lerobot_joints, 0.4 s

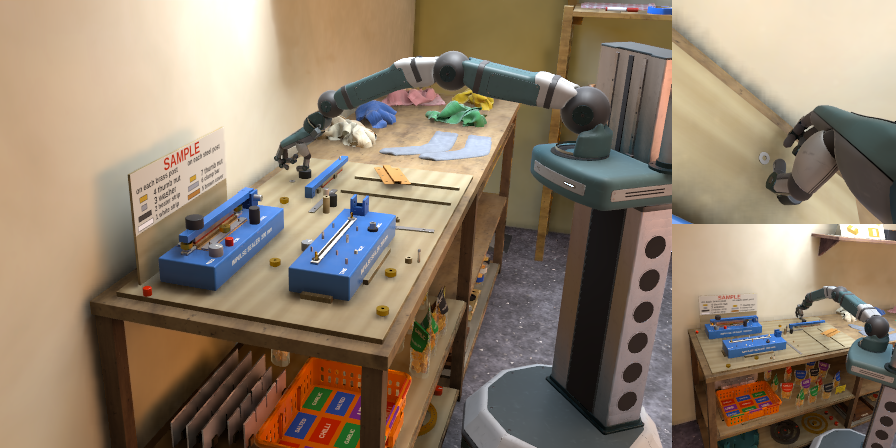R joints 42 72 43 28 0, 657 -509 39, 0 0 -100, 75 -66 0, 12, tips 17 28 106, 18 66 107, 6 43 74. Torso joints 642. Base. Camera 1187 1494 701, -29 -88 -37, -95 31 1
{"j1.pos": 41.6, "j2.pos": 72.0, "j3.pos": 43.4, "j4.pos": 27.7, "j5.pos": 0.0, "grip.pos": 12, "thumb_x.pos": 17.0, "thumb_y.pos": 28.0, "thumb_z.pos": 106.2, "index_x.pos": 17.5, "index_y.pos": 66.1, "index_z.pos": 107.3, "middle_x.pos": 6.1, "middle_y.pos": 43.5, "middle_z.pos": 74.1, "t1.pos": 642.1, "forward.pos": 0.0, "left.pos": 0.0, "turn_left.pos": 0.0}

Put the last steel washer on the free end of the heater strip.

{"j1.pos": 40.8, "j2.pos": 74.7, "j3.pos": 42.5, "j4.pos": 25.9, "j5.pos": 0.0, "grip.pos": 12, "thumb_x.pos": 17.2, "thumb_y.pos": 28.2, "thumb_z.pos": 105.7, "index_x.pos": 16.7, "index_y.pos": 65.6, "index_z.pos": 107.3, "middle_x.pos": 6.1, "middle_y.pos": 43.5, "middle_z.pos": 74.2, "t1.pos": 642.2, "forward.pos": 0.0, "left.pos": 0.0, "turn_left.pos": 0.0}
